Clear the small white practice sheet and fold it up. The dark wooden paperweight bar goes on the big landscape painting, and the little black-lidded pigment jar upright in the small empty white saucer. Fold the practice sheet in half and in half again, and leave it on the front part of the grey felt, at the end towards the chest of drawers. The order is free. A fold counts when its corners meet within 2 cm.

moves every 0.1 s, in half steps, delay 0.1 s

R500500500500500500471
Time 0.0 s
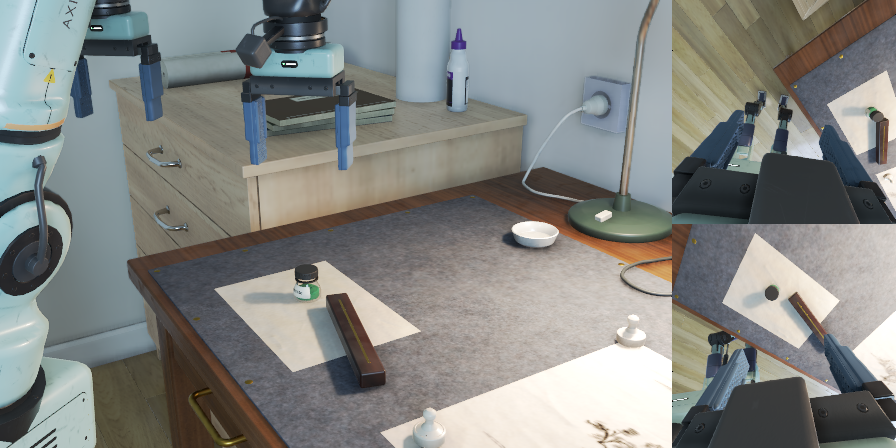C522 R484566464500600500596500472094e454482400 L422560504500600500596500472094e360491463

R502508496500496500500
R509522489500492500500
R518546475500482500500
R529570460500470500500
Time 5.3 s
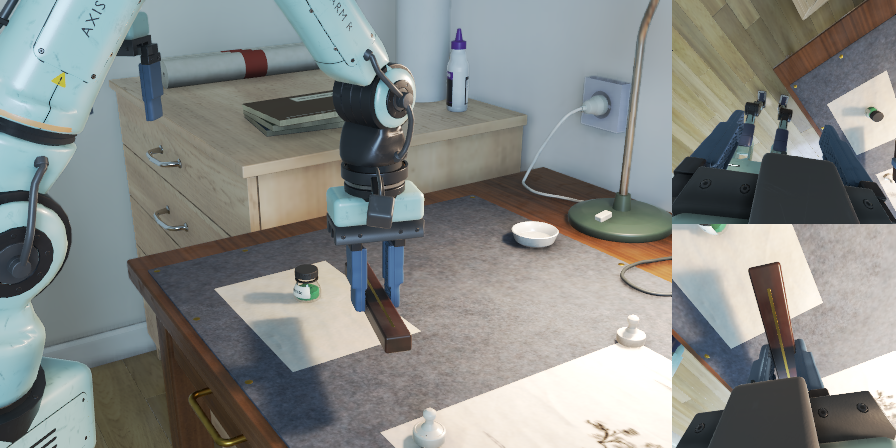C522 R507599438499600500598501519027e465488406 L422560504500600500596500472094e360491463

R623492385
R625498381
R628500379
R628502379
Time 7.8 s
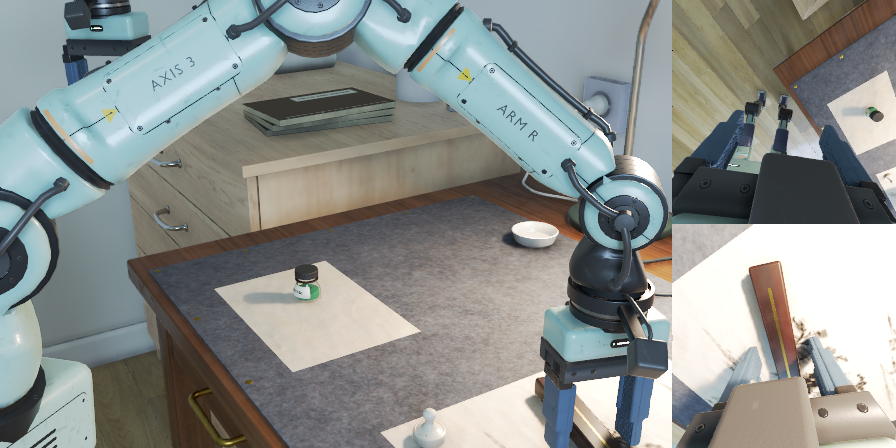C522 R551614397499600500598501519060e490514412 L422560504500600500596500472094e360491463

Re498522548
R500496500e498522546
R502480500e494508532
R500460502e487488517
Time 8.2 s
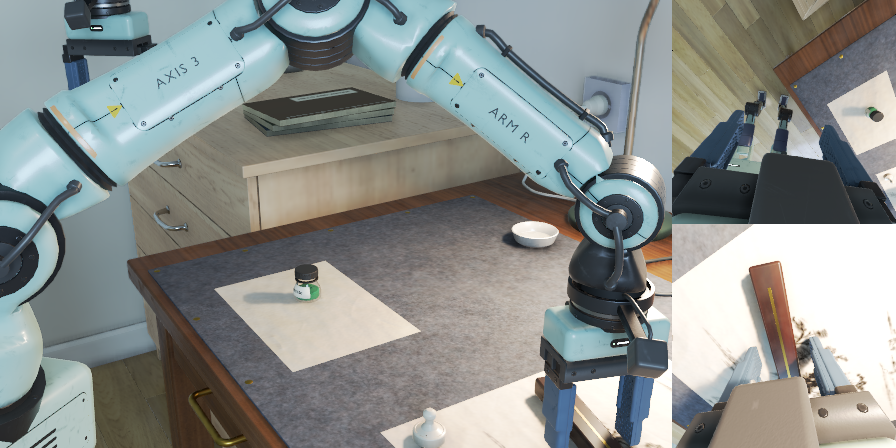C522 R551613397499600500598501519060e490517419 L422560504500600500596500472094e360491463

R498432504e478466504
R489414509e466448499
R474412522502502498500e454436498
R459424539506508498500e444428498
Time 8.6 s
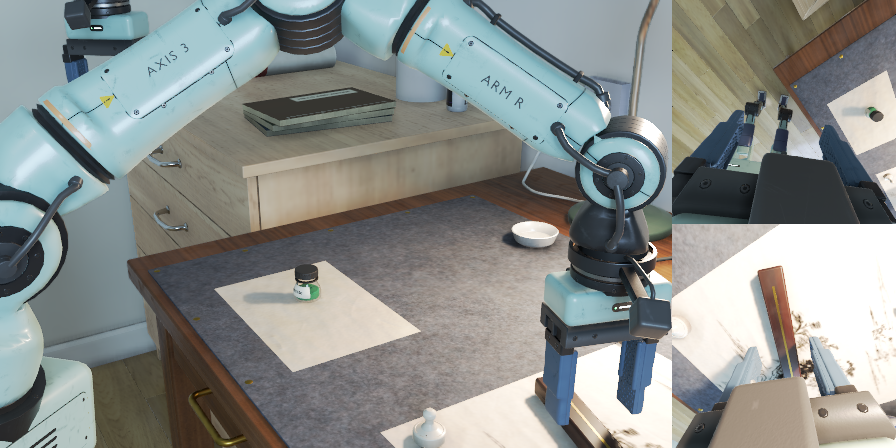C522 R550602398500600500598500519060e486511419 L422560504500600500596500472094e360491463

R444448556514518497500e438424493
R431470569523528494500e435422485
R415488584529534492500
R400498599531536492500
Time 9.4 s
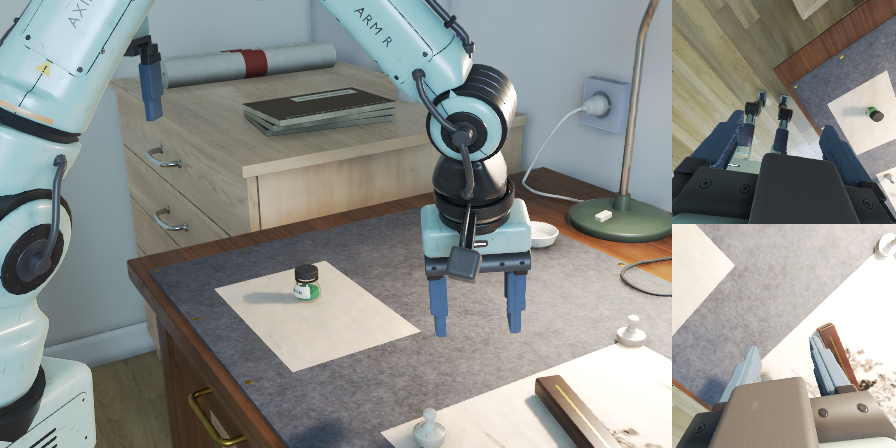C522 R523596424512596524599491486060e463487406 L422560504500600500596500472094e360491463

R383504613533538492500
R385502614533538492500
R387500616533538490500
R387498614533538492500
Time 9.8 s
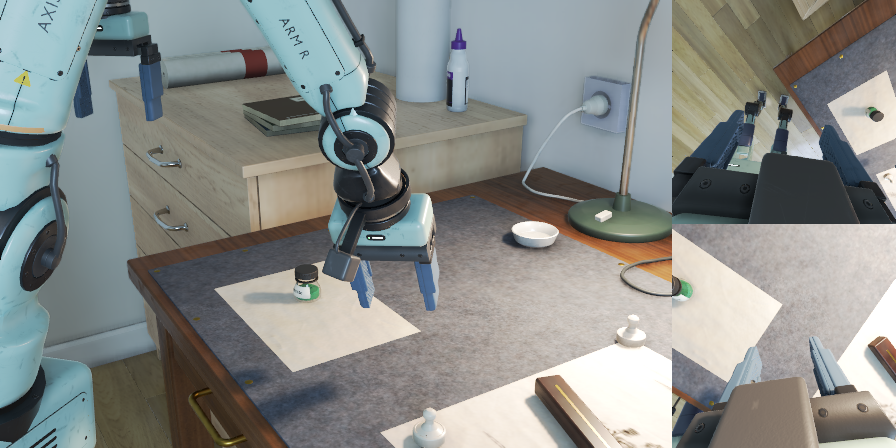C522 R506597441522590537593492465060e459483392 L422560504500600500596500472094e360491463

R396498604531536492500
R424498572522526496500
hold
hold
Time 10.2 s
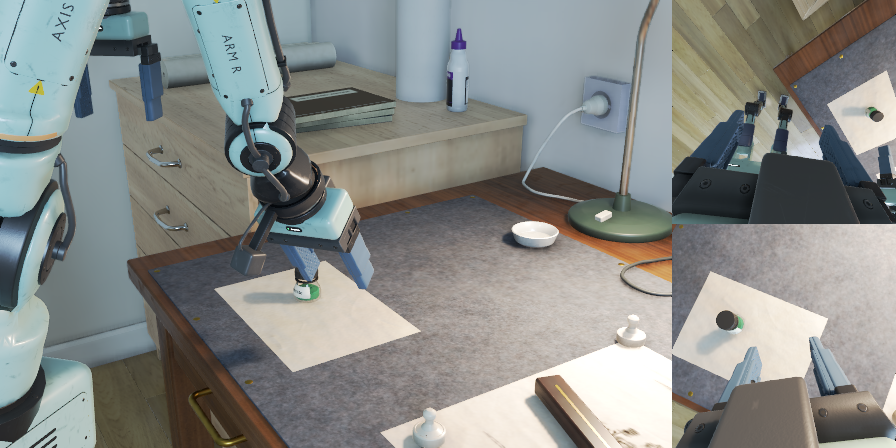C522 R492597454531584544586495450060e460484391 L422560504500600500596500472094e360491463

hold
hold
hold
R491502513502498500500
R482502531504494500500
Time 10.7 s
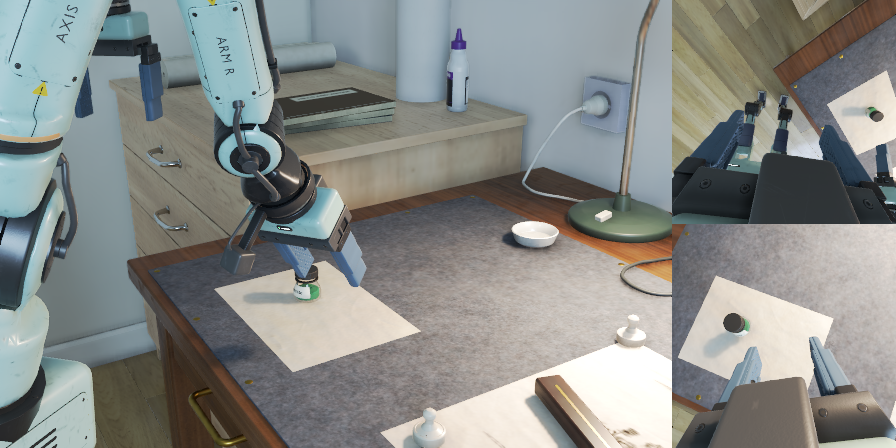C522 R492597455531584545586495449060e460484391 L422560504500600500596500472094e360491463

R466504556508486501500
R456506575510482501500
R456508577510482501500e470494598
R463512567510484501500e460492607
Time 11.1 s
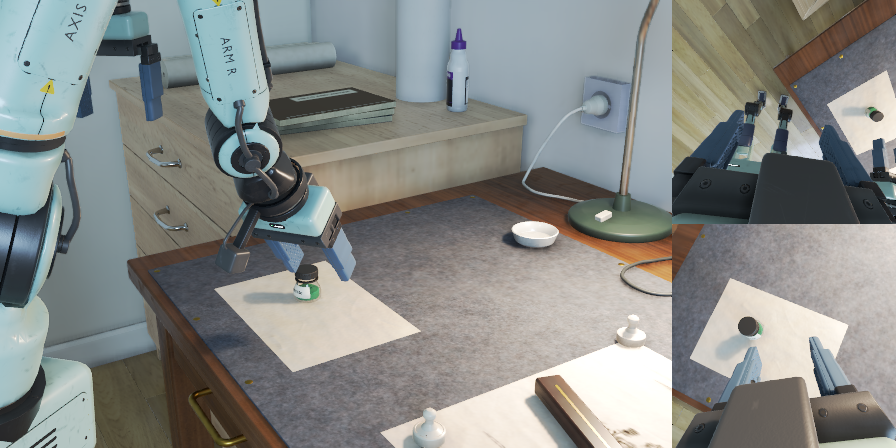C522 R487597463528582550589497455060e460484400 L422560504500600500596500472094e360491463

R470516556508486501500
R480530547
R491546543
R501554536
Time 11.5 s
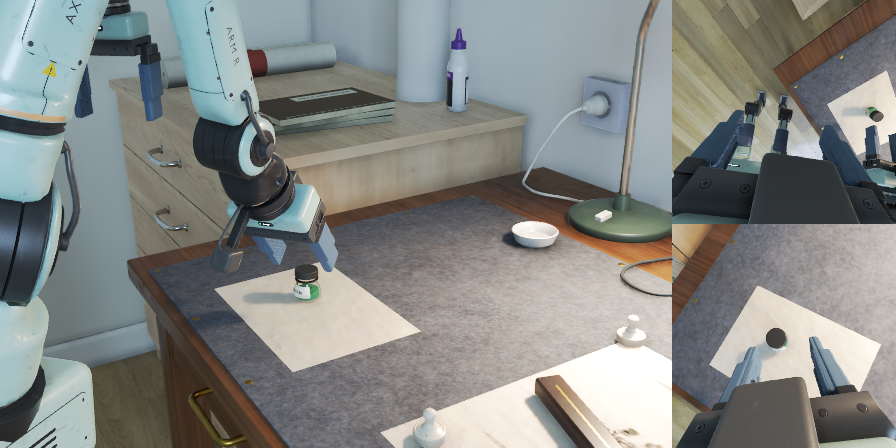C522 R483600472525580555592498461060e454485416 L422560504500600500596500472094e360491463

R504554528
R505540518
hold
hold
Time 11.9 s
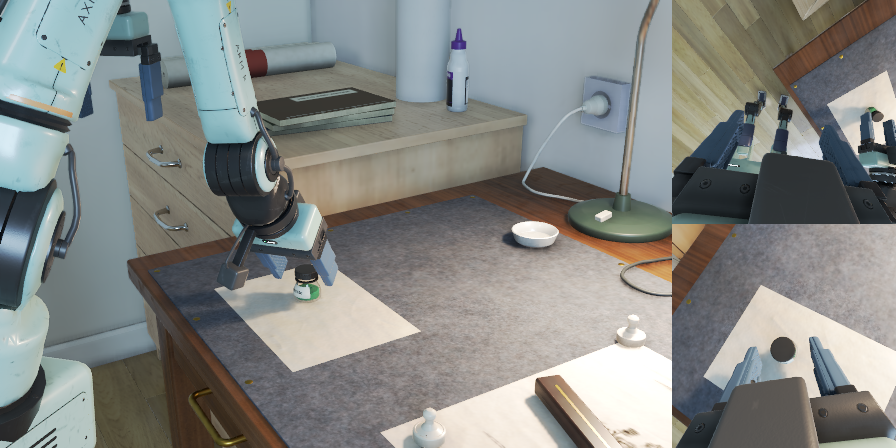C522 R483607476524580555592499461060e454489428 L422560504500600500596500472094e360491463

R500504502500500502460
R500502502500500502460
R500500500500500500460
hold
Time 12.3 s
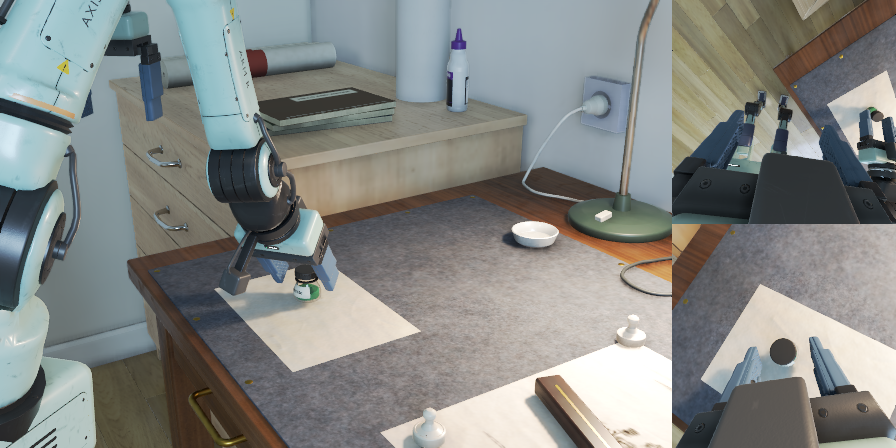C522 R483608477523580555592500461060e454490429 L422560504500600500596500472094e360491463

hold
R500500500500500500460
R500500500500500500490
R500500500500500500490
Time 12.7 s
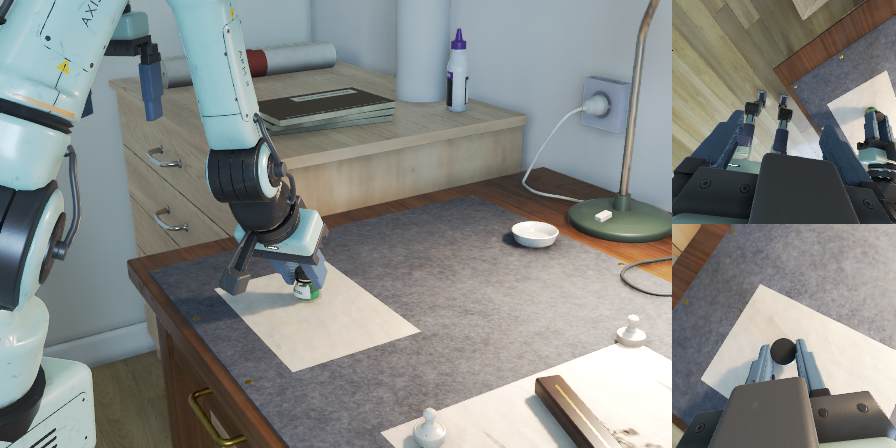C522 R483608476524580555592499461029e454490429 L422560504500600500596500472094e360491463

R500500500500500500490
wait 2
R506486502
R512470507
R517454509
R519448510
R517458507
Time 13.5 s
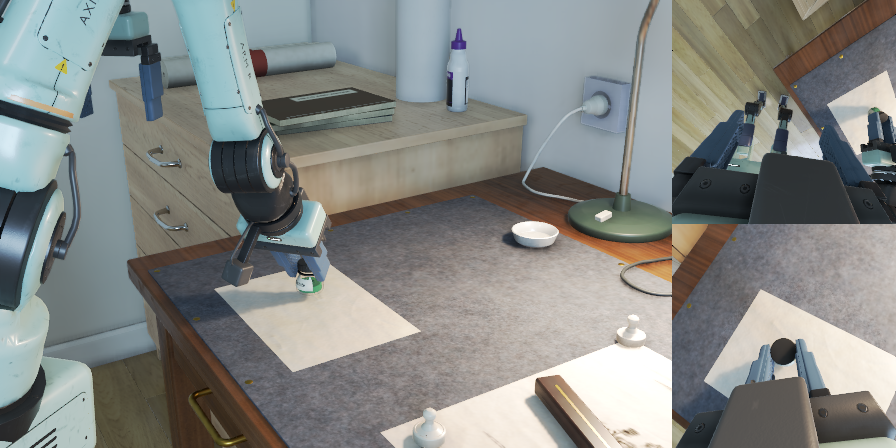C522 R485604477524580555592499461029e454487422 L422560504500600500596500472094e360491463

hold
R506488502
R502496500
hold
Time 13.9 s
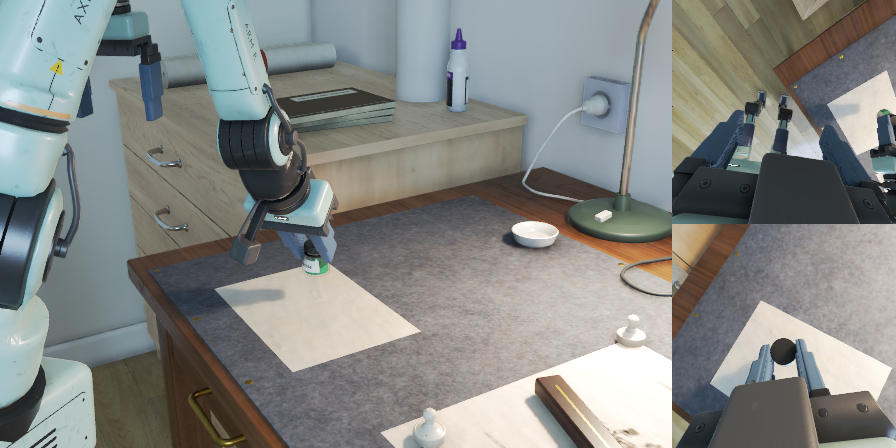C522 R487600478523580555592499461029e455485418 L422560504500600500596500472094e360491463

hold
R515498507500502500500
R537498517500506500500
R566496531500510500500
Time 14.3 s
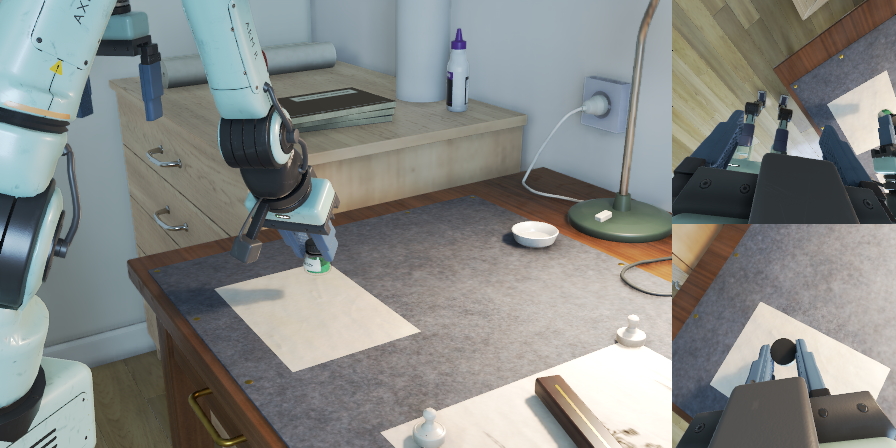C522 R489599479524580555592499461029e455486418 L422560504500600500596500472094e360491463

R589496543500514500500
R608496550500518500500
R620496555500520500500
R624496556500522500500
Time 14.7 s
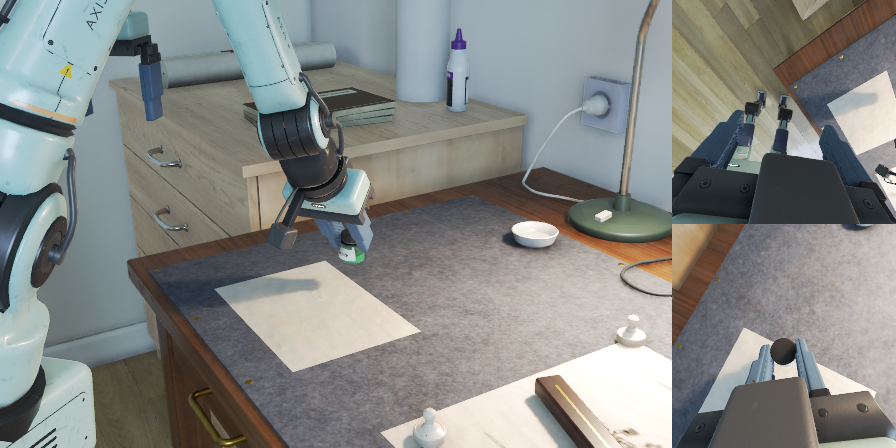C522 R503599486528580553588500453029e460490423 L422560504500600500596500472094e360491463

R624496558502522500500
R618494553502520500500
R613494549502520500500
R613492549502520500500
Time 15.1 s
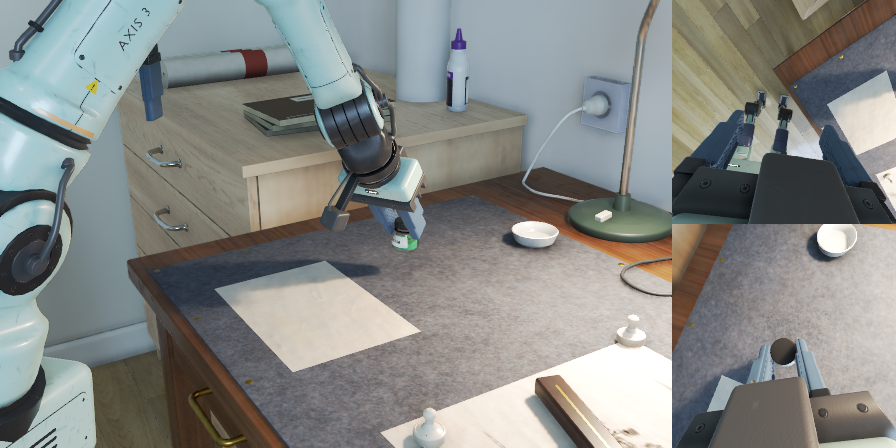C522 R521598495534580549583500444029e471498424 L422560504500600500596500472094e360491463

R614492551502520500500
R618492553502520500500
R622492556502520500500
R624492556500520500500
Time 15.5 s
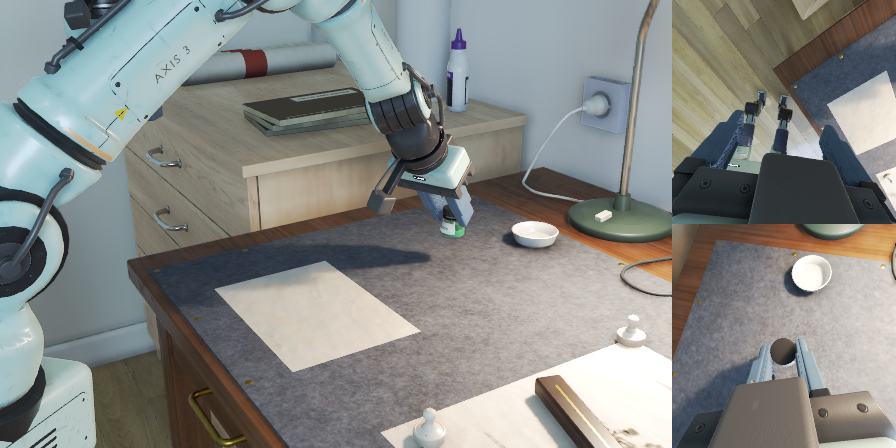C522 R539597503539580546577500436029e481509425 L422560504500600500596500472094e360491463

R624494558500522498500
R620494555500522498500
R612496551500522498500
R593504543502518500500
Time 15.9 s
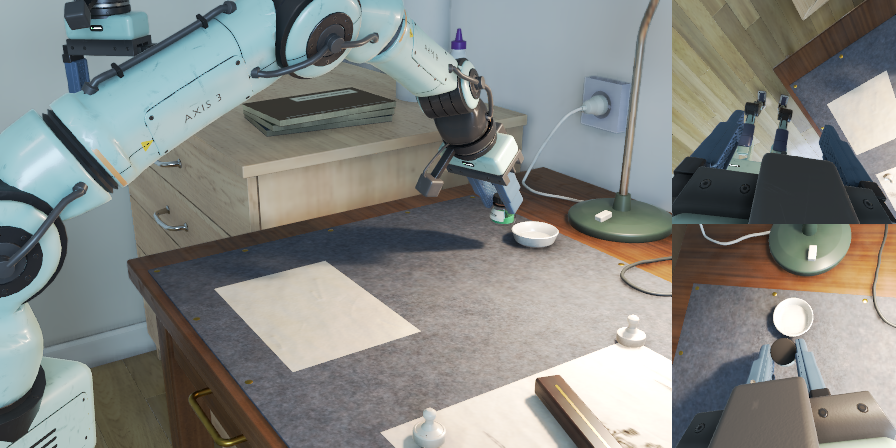C522 R558597512544580541569500427029e487525433 L422560504500600500596500472094e360491463

R570522533
R544540523
R523550512500502498500
R512550505
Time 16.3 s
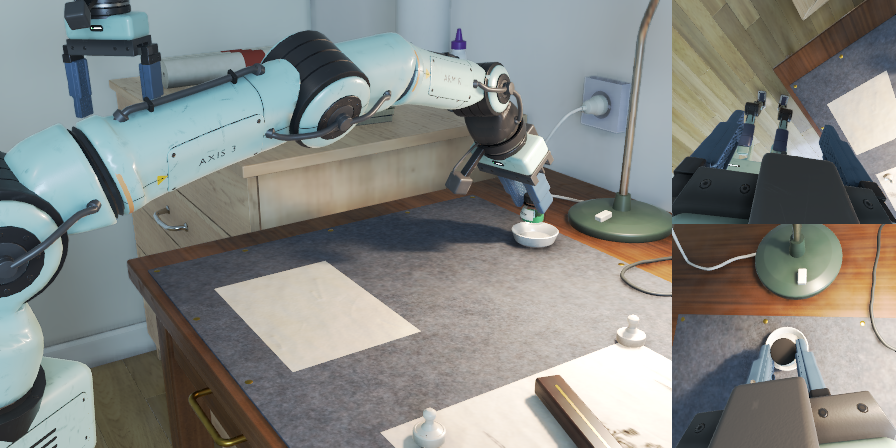C522 R567601516545580539565500424029e488542440 L422560504500600500596500472094e360491463

R504542502
R502532502500500500521
hold
R500510500500500500500
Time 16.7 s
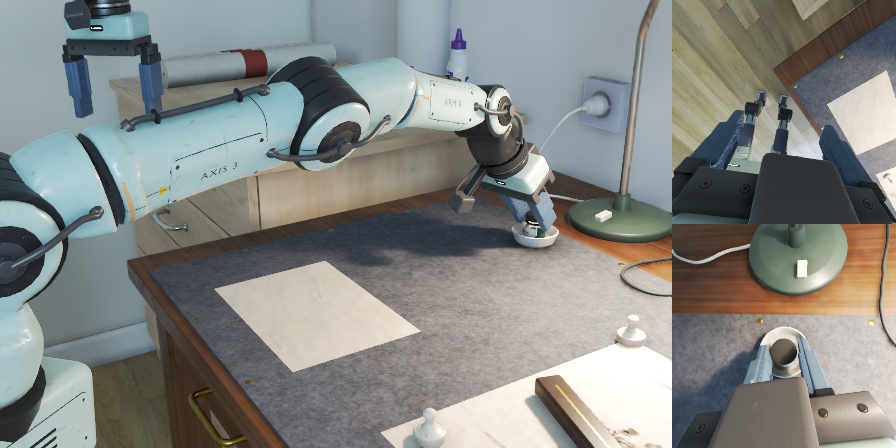C522 R567607516546580539565500424050e488547441 L422560504500600500596500472094e360491463

hold
hold
hold
hold
hold
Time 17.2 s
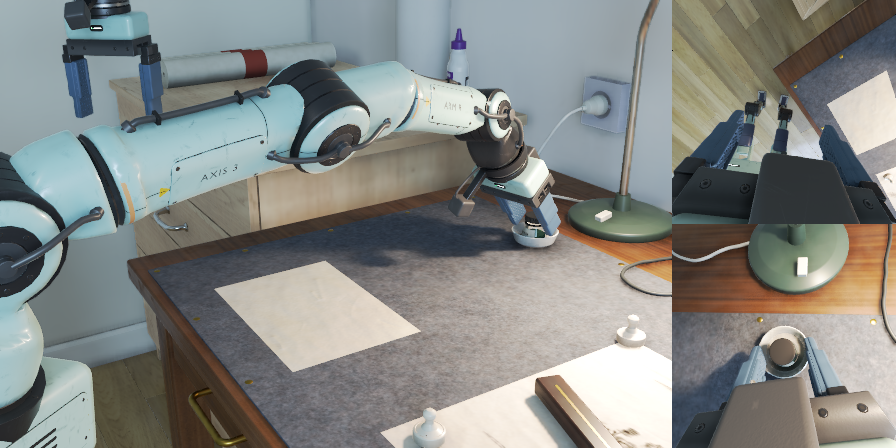C522 R567607516546580539565500424050e488547441 L422560504500600500596500472094e360491463

R500482500
R498464500
R492436497
R483422493498498500491
R463430481492486501500
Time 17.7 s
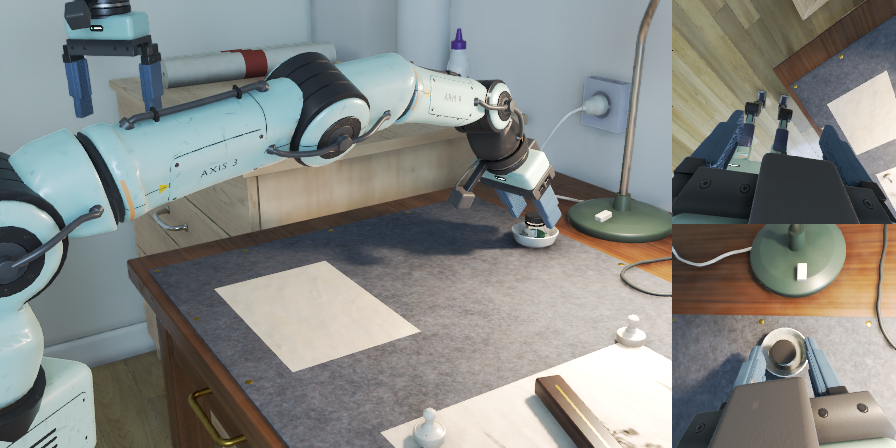C522 R567602516546580539565500424050e488541440 L422560504500600500596500472094e360491463

R440454467486472503500
R411480451478456504500e503398430
R388498439473446506500
R373508434469442506500
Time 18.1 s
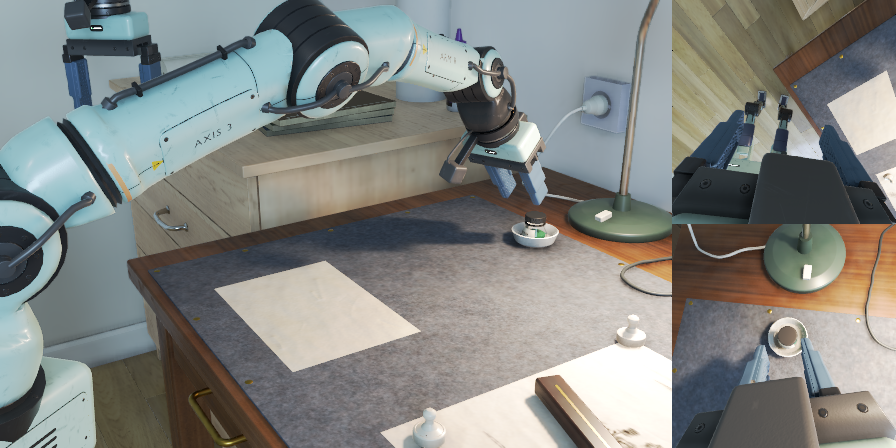C522 R558595511539583539575495434041e488525431 L422560504500600500596500472094e360491463

R365512429467440508500
R363514427467438508500
R363514425467438508500
R363514423467438508500
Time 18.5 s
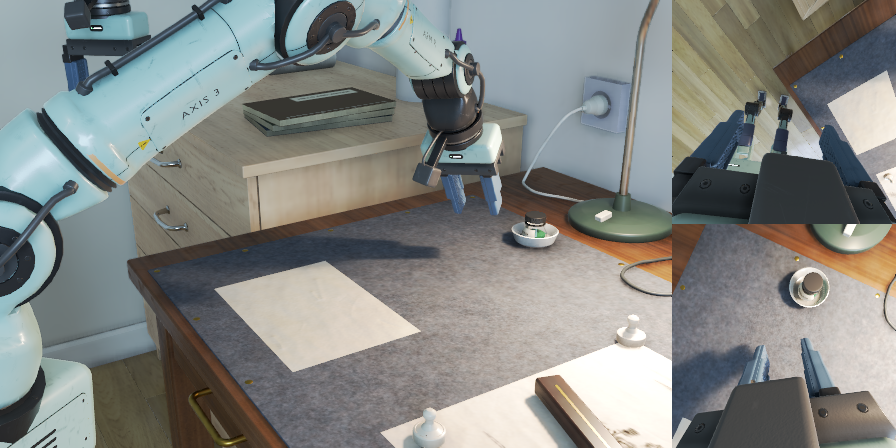C522 R538596500525590535592489462041e486512421 L422560504500600500596500472094e360491463

R363514423467438508500
R363514423467438508500
R365516423467438508500
R365514423467438508500
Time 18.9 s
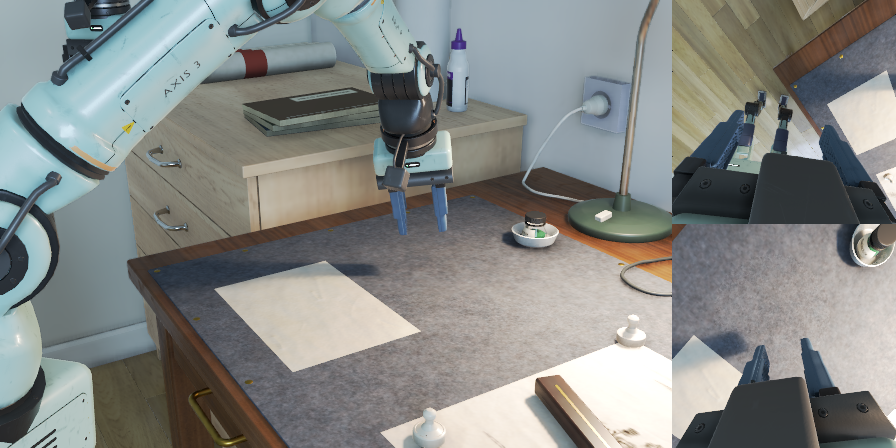C522 R517598488513596525599488495041e481503415 L422560504500600500596500472094e360491463

R368514422467438508500
R371512424467440508500
R379512429469444508500
R398508440473452506500e481480492
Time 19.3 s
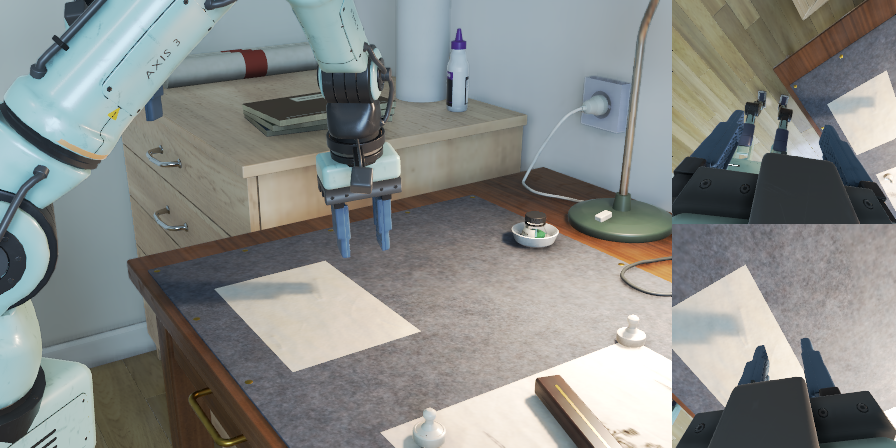C522 R497600476504599511596493528041e476497413 L422560504500600500596500472094e360491463

R423506454480464504500
R452504470488478503500
R477502484494488502500
hold
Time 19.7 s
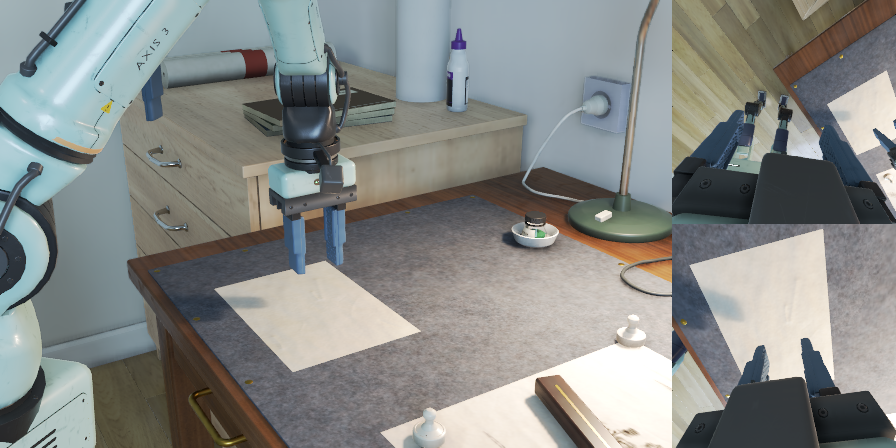C522 R485601469501600501589499546041e474495412 L422560504500600500596500472094e360491463

hold
hold
R500516500
R500534500
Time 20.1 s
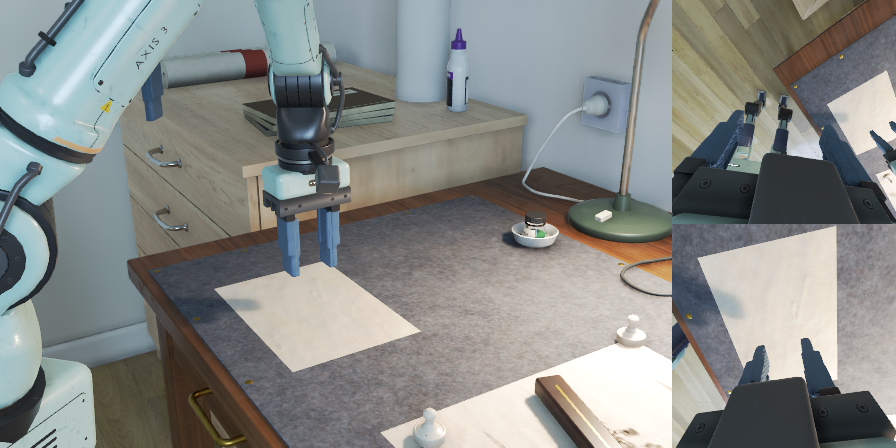C522 R485601469500600500588500548041e474496412 L422560504500600500596500472094e360491463

R498554500
R498564500
R498558500
R500548500
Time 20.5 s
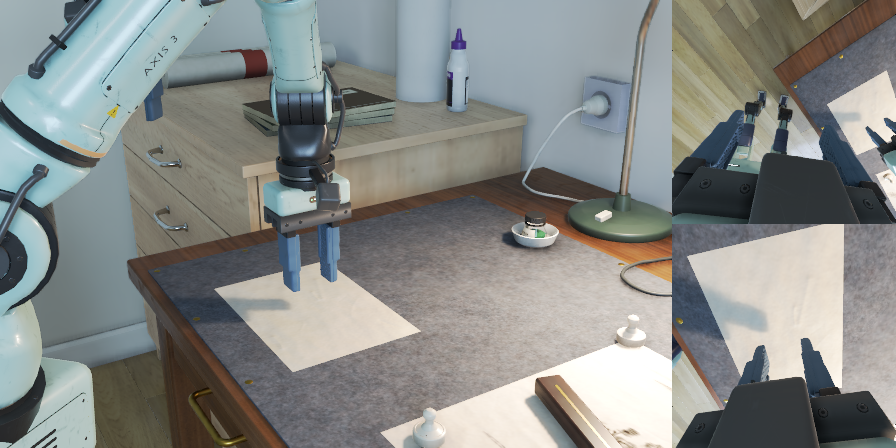C522 R485609469500600500588500548041e478500415 L422560504500600500596500472094e360491463

R500536500
R500528500
hold
hold
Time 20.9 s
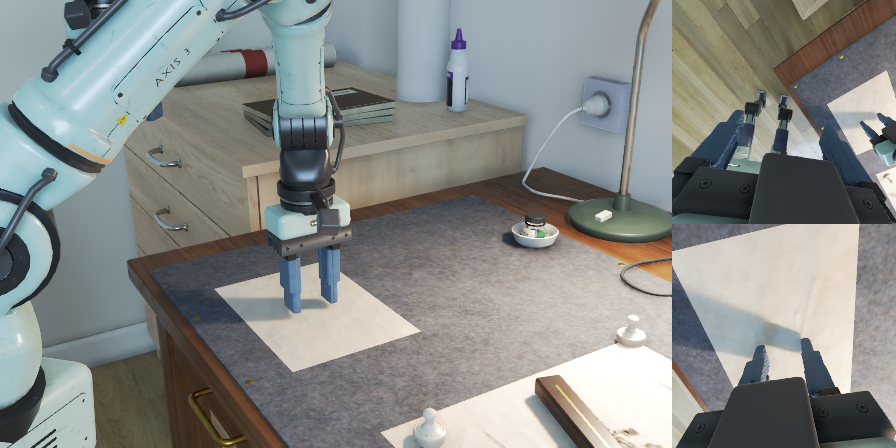C522 R485615469500600500588500548041e480503417 L422560504500600500596500472094e360491463

hold
R502502500500500500494
hold
hold
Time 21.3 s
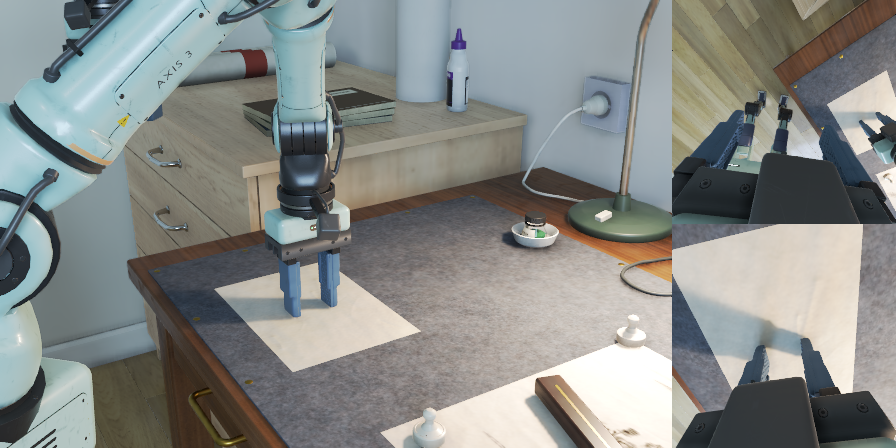C522 R485615469500600500588500548035e480503417 L422560504500600500596500472094e360491463

hold
R500502500500500500494
hold
R500502500500500500495
